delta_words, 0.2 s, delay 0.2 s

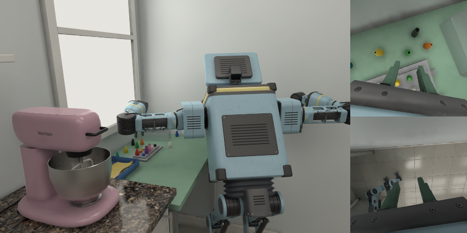R 745 493 1541, 0 100 0, 98 0 -19, 42. L -250 506 1586, -17 95 27, 78 -4 62, 41. Base. Camera 609, -1 24 97, 100 3 0

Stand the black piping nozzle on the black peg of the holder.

L left 14 up 2 away 30 tipnear 2 ccw 15 tipright 1
